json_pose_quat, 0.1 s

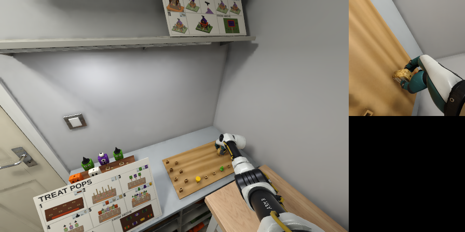R 527 -600 50, 4 -27 -96, 99 15 0, 23, tips 15 27 124, 23 65 125, 6 65 125, -10 40 63, -21 39 56. Base. Head -23 33. Camera 74 -42 759, 77 -33 -55, -40 -92 0
{"arm": {"position": [0.527, -0.600, 0.050], "rotation": [0.106, 0.646, 0.751, -0.090], "gripper": 0.023, "thumb": [0.015, 0.027, 0.124], "index": [0.023, 0.065, 0.125], "middle": [0.006, 0.065, 0.125], "ring": [-0.010, 0.040, 0.063], "little": [-0.021, 0.039, 0.056]}, "base": [0.000, 0.000, 0.000], "head": [-0.409, 0.574]}

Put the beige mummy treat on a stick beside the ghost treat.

{"arm": {"gripper": 0.008, "thumb": [0.016, 0.037, 0.122], "index": [0.022, 0.058, 0.123], "middle": [0.006, 0.059, 0.123], "ring": [-0.010, 0.040, 0.059], "little": [-0.021, 0.040, 0.054]}}
